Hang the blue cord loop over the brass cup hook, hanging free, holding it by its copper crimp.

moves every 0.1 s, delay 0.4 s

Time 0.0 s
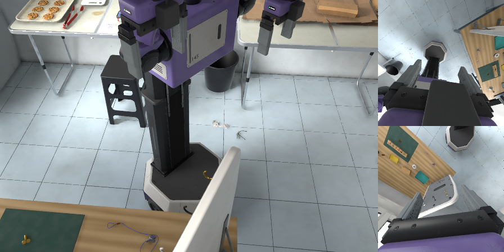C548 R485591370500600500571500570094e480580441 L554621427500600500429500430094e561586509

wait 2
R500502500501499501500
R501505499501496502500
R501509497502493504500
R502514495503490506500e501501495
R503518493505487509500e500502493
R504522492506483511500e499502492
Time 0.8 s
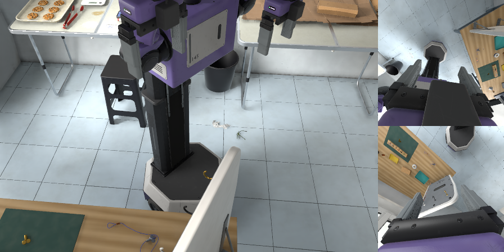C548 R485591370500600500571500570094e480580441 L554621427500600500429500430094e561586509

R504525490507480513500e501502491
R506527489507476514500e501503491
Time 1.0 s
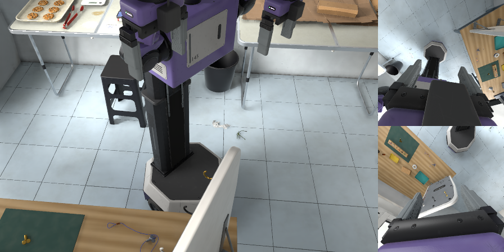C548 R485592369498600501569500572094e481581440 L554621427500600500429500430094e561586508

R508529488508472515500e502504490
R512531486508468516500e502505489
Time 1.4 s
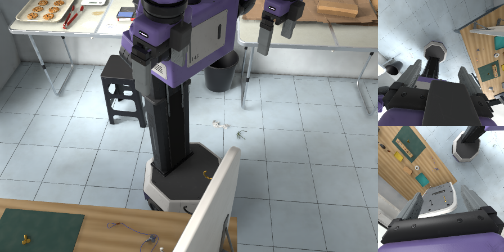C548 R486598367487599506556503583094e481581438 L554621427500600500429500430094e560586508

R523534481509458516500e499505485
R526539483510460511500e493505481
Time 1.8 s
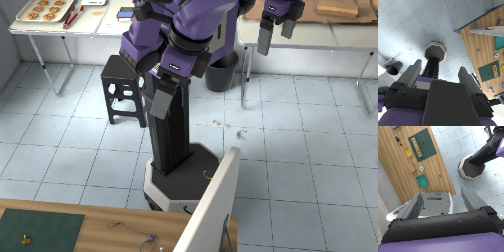C548 R489608363468594507525501597094e481583434 L554621427500600500429500430094e561586508

R521553504517490485500e455512459
R519548512518497479500e447517457
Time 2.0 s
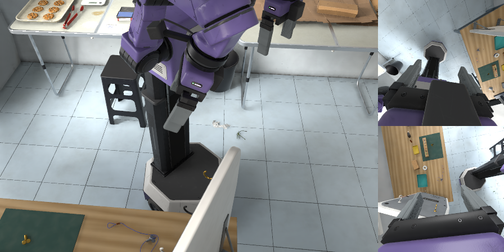C548 R491612360460592505508499600094e481583432 L554621427500600500429500430094e560586508

R519538519518500476500e442522458
R519526523517502475500e440528460
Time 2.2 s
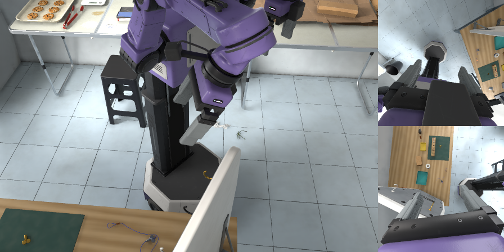C548 R496620357453588500482491598094e480584429 L555621427500600500429500430094e561586508

R517515525516503474500e439534462
R511513524515503476500e440541464
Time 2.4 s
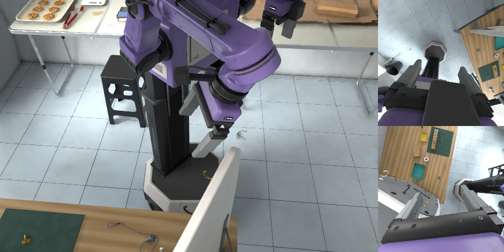C548 R500629357458591504473483595094e474586422 L555621427500600500429500430094e561586508

R502525518513502480500e442550465
R491550511511501487500e447560466
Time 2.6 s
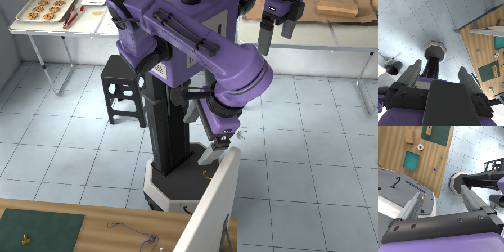C548 R502635358466593511471479593094e465589416 L554621427500600500429500430094e561586508

R481587513511498496500e452570468
R472625529516493506500e464573471
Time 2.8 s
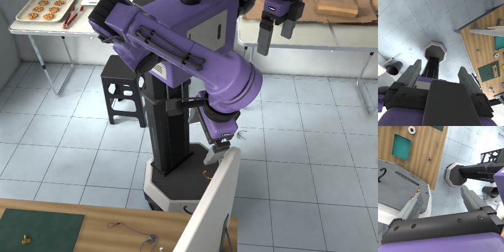C548 R505639362479596520468474591094e456593409 L554621427500600500429500430094e561586508

R461649545521488511500e471572478
R453647539518490508500e468572488
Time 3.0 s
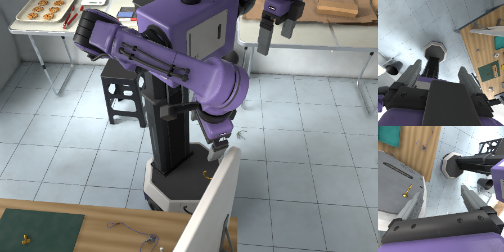C548 R508642366494596529465471589094e447600404 L554621427500600500429500430094e561586508

R451625516511495500500e461568501
R453594494499502492500e452563514
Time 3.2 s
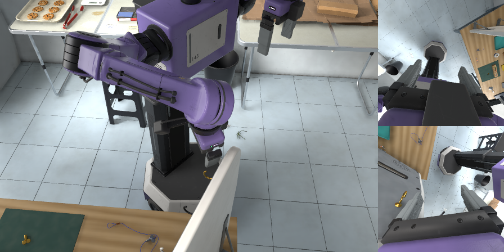C548 R505653368499594534464468587094e439611399 L554621427500600500429500430094e561586508

R502503496500500499500
hold
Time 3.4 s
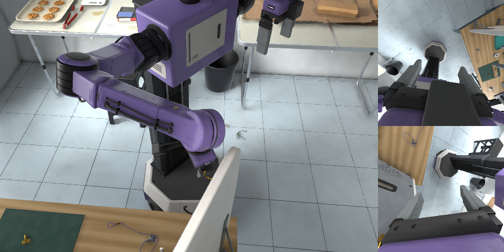C548 R500674374492591541461460583094e433622395 L554621428500600500429500430094e561586508

hold
hold
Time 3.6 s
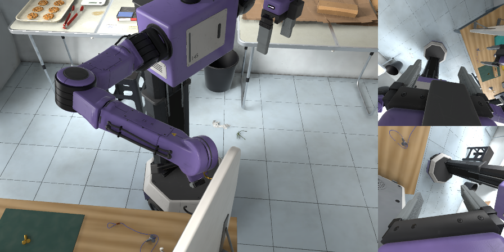C548 R496688378489588546458453578094e431629393 L554621428500600500429500430094e561586508

R500501497
R498501498
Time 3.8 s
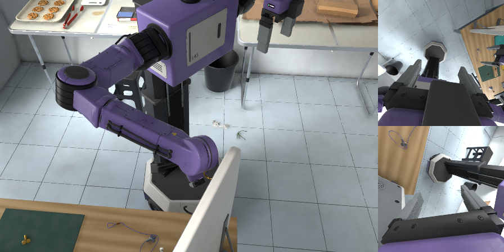C548 R496688378488588547458453578094e431629393 L554621429500600500429500430094e560586508

R493499500
R486497503
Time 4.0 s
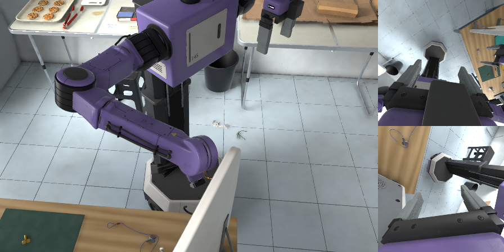C548 R496688378489588546457454578094e430629393 L554621428500600500429500430094e561586508

R475495507
R464494511499500500500
R453498514497501499500
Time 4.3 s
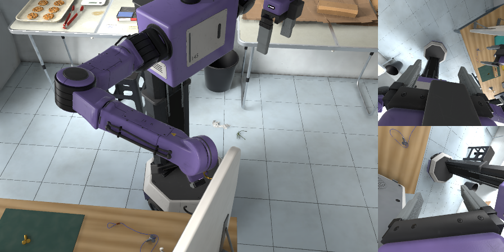C548 R496688378489588546457454578094e430629393 L554621428500600500429500430094e561586508

R448504514495502499500e452581528
R446516510493504497500e456586537
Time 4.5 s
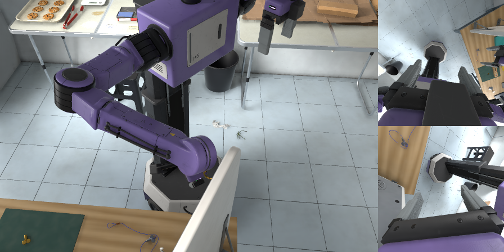C548 R495689378489588546458454578094e428630394 L555621427500600500429500430094e561586508

R442526505491507497487e460570547
R439536499490509497500e459546556
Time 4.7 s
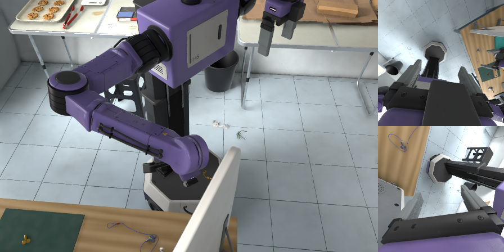C548 R490688379489588546458454578094e423633396 L555621426500600500429500430094e561586508

R439541495488510498482e462530559
R443547493487509498500e468523559
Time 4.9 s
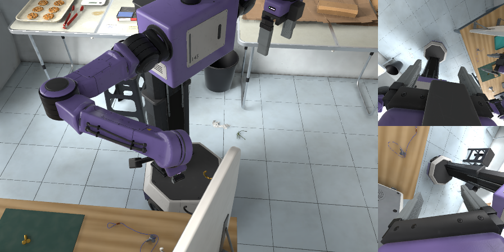C548 R482688382491589544458456579094e415645400 L554621427500600500429500430094e560586508

R449551490487509498480e476524556
R454556488487509498500e485528553
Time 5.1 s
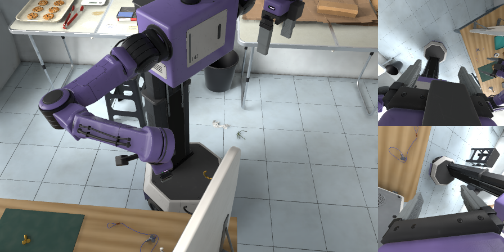C548 R474691383494591540459461582081e409659407 L554621427500600500429500430094e560586508

R459560487487509498483
R464563487487509498500
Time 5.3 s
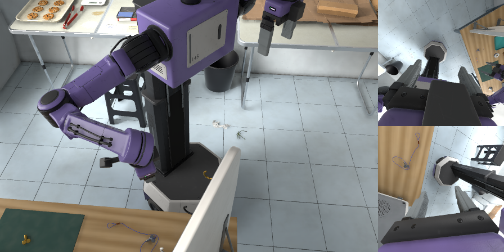C548 R466696383498593537462465585067e402665416 L554621427500600500429500430094e561586508

R468565488487509498491
R473567489487508499500e507532538
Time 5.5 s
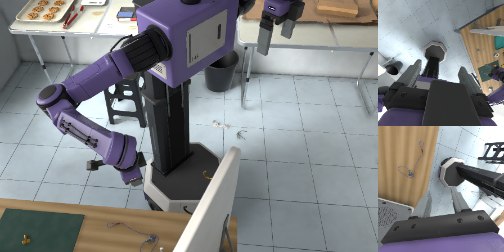C548 R455706381501596528467474591043e398669425 L554621427500600500429500430094e560586508

R477568490488508499500e505521531
R483565491491507500500e502510520
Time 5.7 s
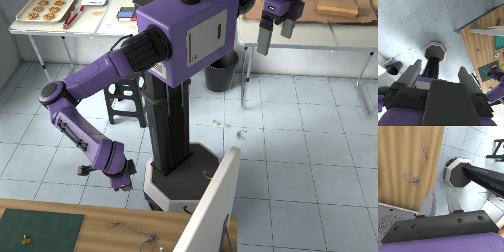C548 R448715379504598522471480594026e396673433 L554621427500600500429500430094e561586508

R487559493493506500500e500503510
R492549495e499499502
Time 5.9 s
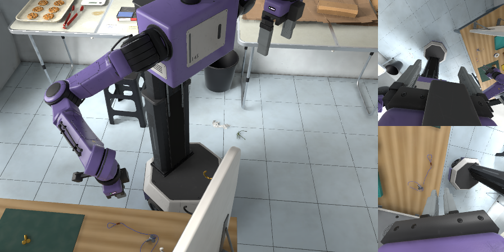C548 R443725377506599515476487596017e396679441 L554621427500600500429500430094e561586508

R495539497e498497498
R497527498e498496495
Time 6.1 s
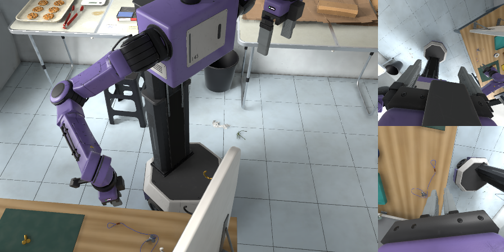C548 R439736376507599508480493598017e397684446 L554621427500600500429500430094e561586508

R498518499e498495496
R499511500e498495496
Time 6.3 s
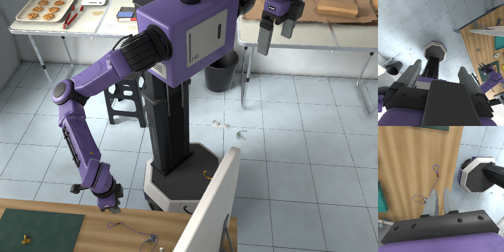C548 R436746374507600504483497599017e398684448 L554621427500600500429500430094e561586509

R500507500e497493496
Re497493496
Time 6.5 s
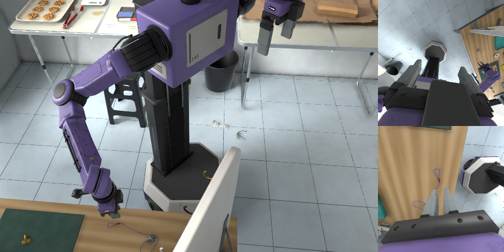C548 R436751374507600503485498599017e397684448 L554621427500600500429500430094e561586508

hold
Re498495498
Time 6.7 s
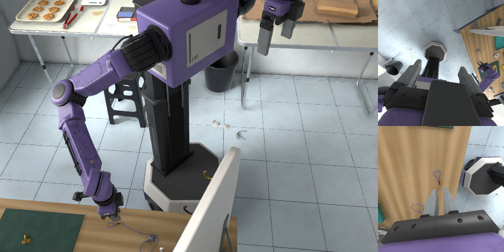C548 R435756374507600502485499599017e397683447 L554621427500600500429500430094e560586508

R500500500
hold
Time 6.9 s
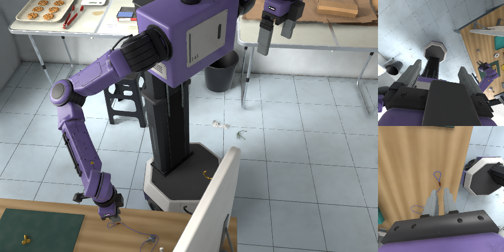C548 R435758374507600502485499599017e397682446 L554621427500600500429500430094e560586508

hold
R500501500
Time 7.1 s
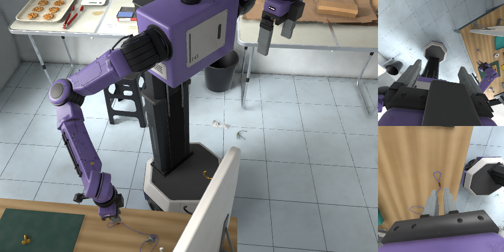C548 R435758374507600502485499599017e396681446 L554621427500600500429500430094e560586508

R501508499500499499500e499497496
R503515498499498499500e499496492
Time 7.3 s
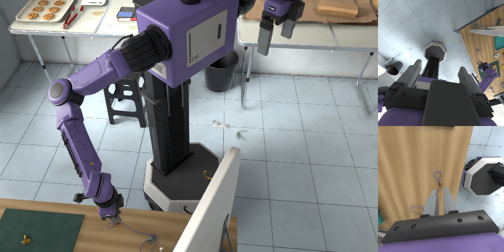C548 R435758374507600502485499599017e396681446 L554621427500600500429500430094e561586508

R503522498499497499500e501498490
R503524499500497499500
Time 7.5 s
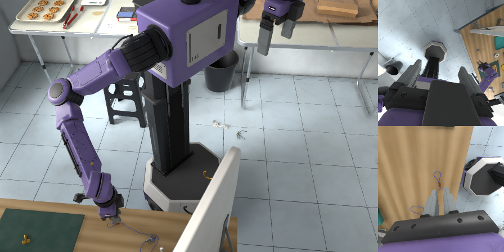C548 R435758374507600502485499599017e396681446 L554621427500600500429500430094e561586508

R501522500500497499500
R501518500
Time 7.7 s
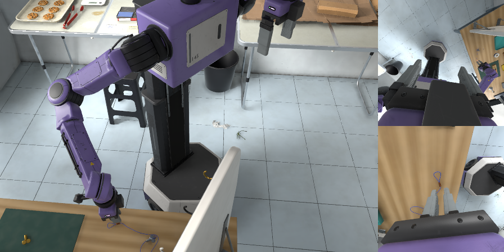C548 R435759373508600502484499599017e396680445 L554621427500600500429500430094e561586508

R500513500
R500509500
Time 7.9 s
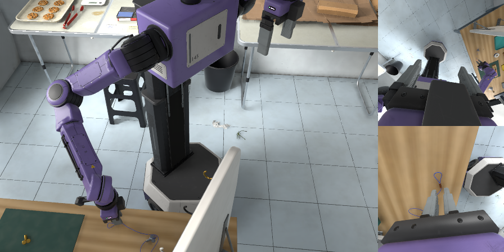C548 R436763373508600501483500599017e396680444 L554621427500600500429500430094e560586508

hold
hold
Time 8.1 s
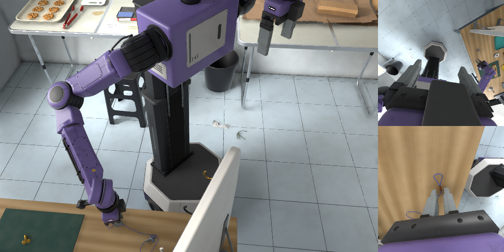C548 R436766373509600502482500598017e397681442 L554621427500600500429500430094e560586508

hold
hold
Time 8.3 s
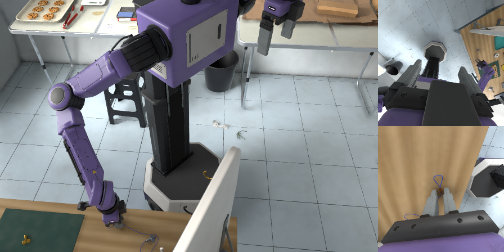C548 R436769373509600502481500598017e397681442 L554621427500600500429500430094e560586508

R500501500500500500497
hold
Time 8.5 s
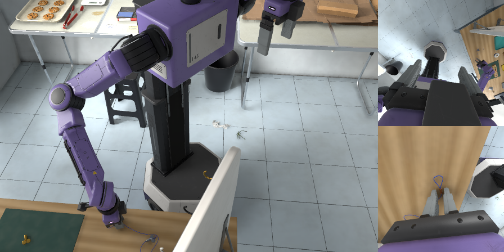C548 R436769373509600502481500598017e398682442 L554621427500600500429500430094e561586508

R500501500500500500497
hold
R500501500500500500497
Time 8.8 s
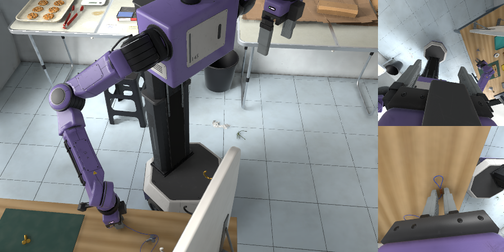C548 R436769373509600502481500598017e398682442 L554621427500600500429500430094e561586508

hold
R500501500500500500497
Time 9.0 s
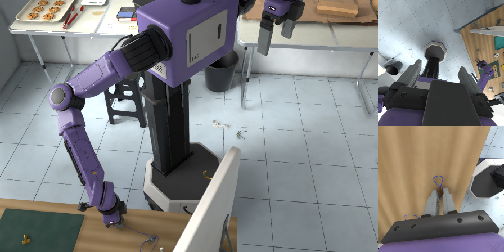C548 R436769373509600502481500598014e398682442 L554621427500600500429500430094e561586508

hold
hold
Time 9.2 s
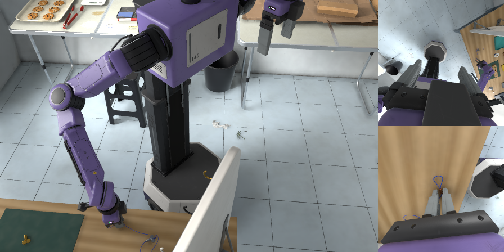C548 R436769373509600502481500598012e398682442 L554621427500600500429500430094e561586508

hold
R501497500
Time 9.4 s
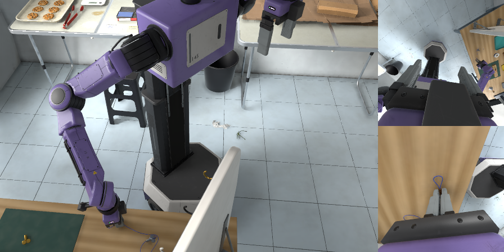C548 R436769373509600502481500598007e398682442 L554621427500600500429500430094e561586508

R502492499500500500507
R505483498500497501500
R508473497499494502500
R512461496499487504500
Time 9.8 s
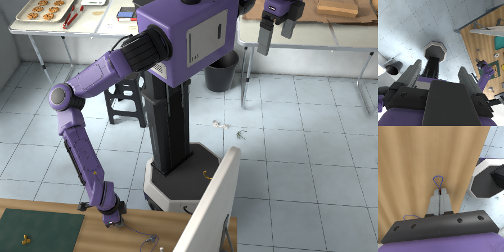C548 R436769373509600502481500598005e398682442 L554621427500600500429500430094e561586508

R515452496498480505500
R517444495497472507500
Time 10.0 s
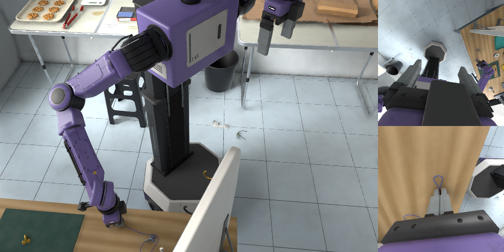C548 R436769373509600502481500598005e397682442 L554621427500600500429500430094e561586508

R518439496496466509500
R519436496494461510500
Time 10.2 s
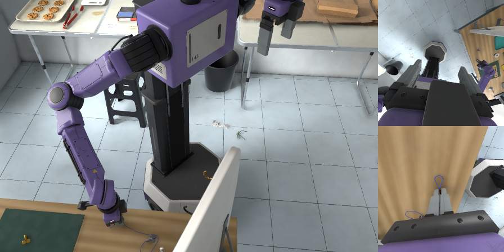C548 R437765372508600502478500598005e397680441 L554621427500600500429500430094e561586508

R520435496493458510500
R520434495491455510500
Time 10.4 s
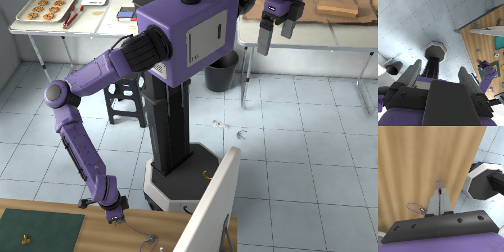C548 R438760372506600501473500596005e395676439 L554621427500600500429500430094e560586508

R521434493490453509500
R521434492488451508500
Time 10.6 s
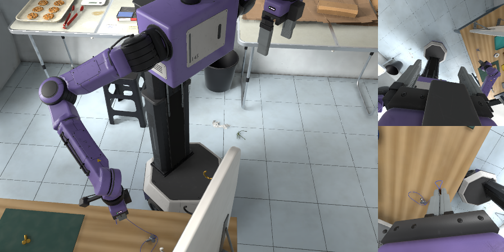C548 R442749371501600499454501589005e394671437 L554621427500600500429500430094e561586508

R523434491487450506500
R523434490486450504500
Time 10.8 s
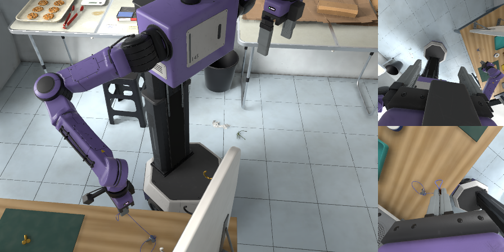C548 R445739370496600495436501576005e393665435 L554621427500600500429500430094e560586508

R524433490486450502500
R524433489486450500500
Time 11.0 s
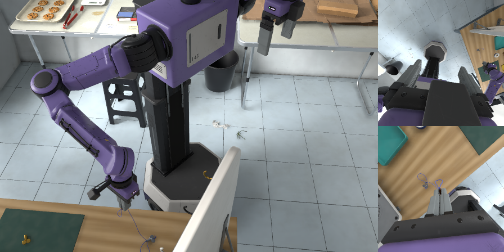C548 R448728369493599488419501558005e392661434 L554621427500600500429500430094e561586508

R525433488487450498500
R526433487488451497500
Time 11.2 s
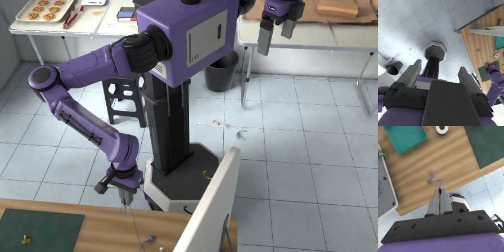C548 R451718368494598480406501534005e392659434 L554621427500600500429500430094e561586508

R527433487488453495500
R529435487490457494500
